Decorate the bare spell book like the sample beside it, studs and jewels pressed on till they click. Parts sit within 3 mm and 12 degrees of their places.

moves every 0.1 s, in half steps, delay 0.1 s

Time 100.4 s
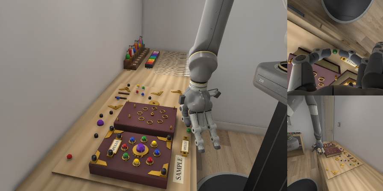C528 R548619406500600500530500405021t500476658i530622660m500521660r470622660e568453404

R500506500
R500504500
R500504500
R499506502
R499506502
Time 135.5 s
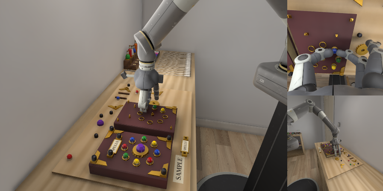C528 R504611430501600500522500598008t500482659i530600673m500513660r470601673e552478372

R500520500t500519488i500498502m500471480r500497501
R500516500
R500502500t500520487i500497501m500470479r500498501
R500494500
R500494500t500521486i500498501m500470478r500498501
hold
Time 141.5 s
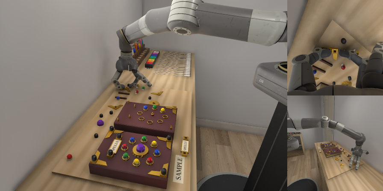C528 R479621498499600500593500537023t500476658i530622660m500522660r470624657e533519422

Rt500504500i500503497m500496500
Rt500505500m500495500
Rm500495500
Rt500504500m500495500
Rt500503500m500495500
Rt500503500m500495500
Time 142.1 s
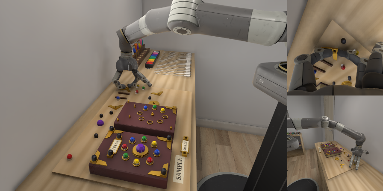C528 R479621498499600500593500537013t500481658i530621660m500517660r470624657e533519422

Rt500499500m500499500
Rt500502498i500502498m500494497r500497503
Rt500503497i500499501m500494496r500494505
Rt500502498i500498502m500496498r500494505
R500498500t500504498m500494497r500492506
R500488500t500505498i500498502m500493497r500493505
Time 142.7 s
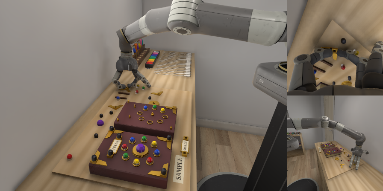C528 R479621498499600500593500537010t500481658i530619662m500514660r470620661e533519422

R501472498498500499500i500497502r500493505
R500448494498498499500t500506497m500492496r500494504
R501428487500494500500t500507497i500498501m500491496r500494504
R502426462500480500500t500507496i500501500m500490495r500494504e502448456
R506438436500468500500t500508496i500502499m500489494r500494504e504442435
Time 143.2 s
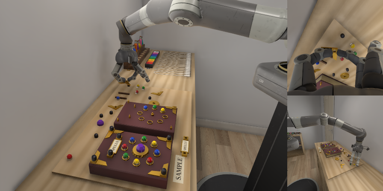C528 R480608496499600500591501541010t500481658i530611668m500515660r470609668e534512420

R508458419501460498500i500502499m500488494r500494503e508440430
R510474414499456497500t500508495i500499501m500487493r500495503
R509488411499454497500t500509495r500495503
R508494409501454498500i500497502m500486493r500496503
R508498409501454498500t500510495m500485492r500495502
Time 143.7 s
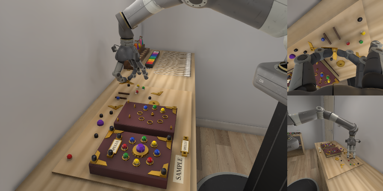C528 R482600473499600500568500574010t500481658i530612668m500515660r470602673e537496401

R510502409499456497500t500510494i500498501r500495502
R510506416498458499500i500497502
R508508419500460500500i500496502r500498501
R507510434501466498500i500495503r500498501
R505514448499474497500e509494471
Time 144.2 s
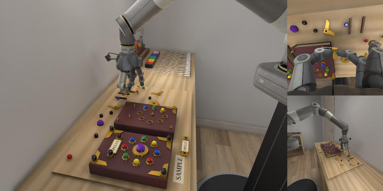C528 R485601450500600500533500594010t500481659i530606671m500514660r470596675e543485387

R504514469498484499500i500496502
R503514482498492499500
R501508492
R499504497i500496502
R499502502500500500500
